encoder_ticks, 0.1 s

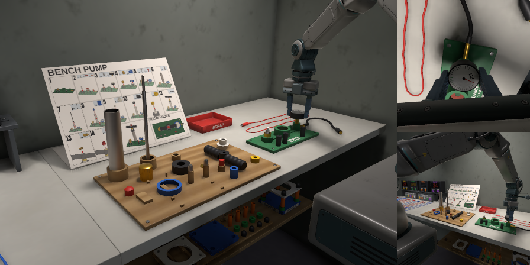R joints 40 58 17 72 -18 53 -129, 607 -323 67, -1 0 -100, -94 -34 1, 50. Torso joints 543. Base. Camera -61 591 386, 77 -54 -34, -58 -81 0
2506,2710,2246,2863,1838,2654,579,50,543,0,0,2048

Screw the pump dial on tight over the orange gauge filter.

2504,2709,2245,2863,1838,2655,582,40,543,0,0,2048
